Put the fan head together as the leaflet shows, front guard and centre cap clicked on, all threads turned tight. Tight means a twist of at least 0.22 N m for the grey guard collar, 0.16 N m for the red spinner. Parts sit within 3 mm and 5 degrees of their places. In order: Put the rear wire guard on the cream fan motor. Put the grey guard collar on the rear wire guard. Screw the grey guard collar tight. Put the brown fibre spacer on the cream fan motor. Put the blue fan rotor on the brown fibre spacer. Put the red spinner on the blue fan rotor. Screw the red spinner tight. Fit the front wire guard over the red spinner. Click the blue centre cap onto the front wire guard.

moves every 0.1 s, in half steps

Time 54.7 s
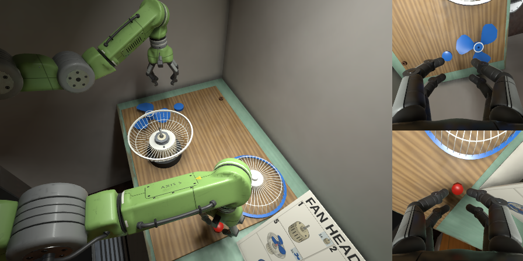C550 R517657297500600501586501449033t519476647i518525647m482525647r482475647e444583273 L466629426500600500400500490050t519533646i518467647m482468647r482533647e408588380

R497406500
R497414500
R497434500
R497462500
R500484500499500501500
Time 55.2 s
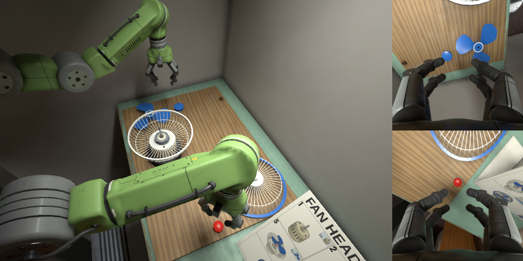C550 R517638297501600501586500449033t519476647i518525647m482525647r482475647e442576273 L466628426500600500400500490050t519533646i518467647m482468647r482533647e409588380

hold
hold
R496500498
R496508498e503504500 L499506499e503508500
R499522499e504514502 L499522499e503520500
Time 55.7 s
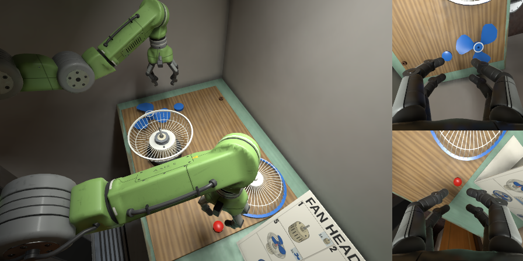C550 R517638297500600500586500449033t519476647i518525647m482525647r482475647e443576273 L466629426500600500400500490050t519533646i518467647m482468647r482533647e409588380

R499538499e503526500 L499538499e501532499
R499536499e503532500 L499536499e500534500
R499532499e501532501 L497530500e503532500
R499528499e501532501 L497528500e500530500
R499530499e501532501 L497530497e500530500
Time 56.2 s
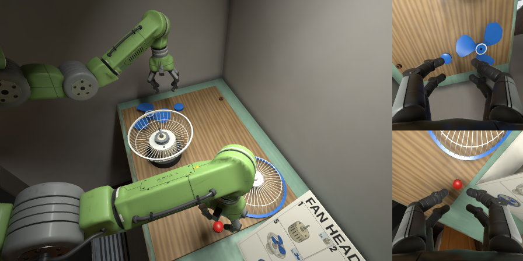C550 R517647297500600500586500449033t519476647i518525647m482525647r482475647e443584273 L466638427500600500400500490050t519533646i518467647m482468647r482533647e408596380

R499528499e501530501 L497528497e501530501
R499528499e501530501 L499528499e501530501
R499530499e501530501 L500528500e501530501
R497530500e503532500 L499530499e503530500
R497528500e503532500 L499528499e503530500
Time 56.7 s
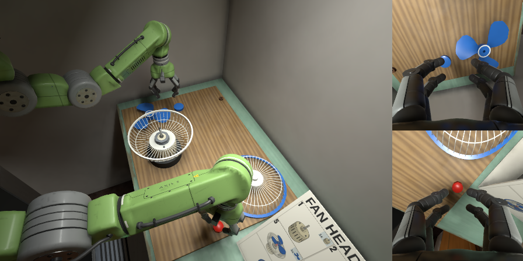C550 R517655297500600500586500449033t519476647i518525647m482525647r482475647e443592273 L466646426500600500400500490050t519533646i518467647m482468647r482533647e408604380

R499528499e503530500 L499530499e503530500
R499526499e503528500 L499526499e504530502
R499520499e503526500 L499520499e504526502
Re503518500 Le504516502
Re503508500 Le504506502
